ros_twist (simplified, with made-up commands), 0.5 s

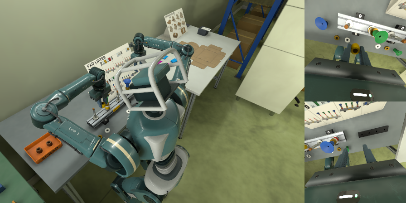R 407 -369 1041, 0 0 -100, 0 -100 0, 46. L 370 4 1003, -1 0 -100, 0 -100 0, 25. Base. Camera -217 431 1734, 37 -60 -71, -81 -58 7

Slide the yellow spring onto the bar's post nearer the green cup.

right_twist: {linear: {x: 0.000, y: 0.000, z: 0.000}, angular: {x: 0.00, y: 0.00, z: 0.00}}
right_gripper: {position: 0.046}
left_twist: {linear: {x: 0.057, y: -0.209, z: 0.090}, angular: {x: 0.00, y: 0.00, z: 0.00}}
left_gripper: {position: 0.000}
cmd_vel: {linear: {x: 0.000, y: 0.000}, angular: {z: 0.000}}
